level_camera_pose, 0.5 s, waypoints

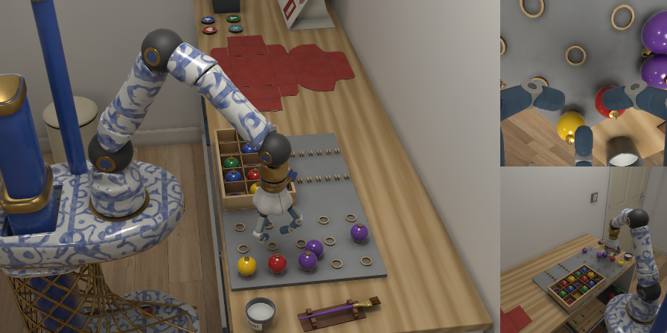R 49 1096 1108, -1 100 1, 47 1 -88, 38, tips 0 -27 132, 24 14 133, -23 13 133. Base. Camera 1191, 0 63 78, 100 0 0
R512774527499600501547501412038t500500500i500500500m500500500 B500500500

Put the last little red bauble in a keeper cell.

R517775515500600500547500412038t500501500i499500500m501500500 B499500500
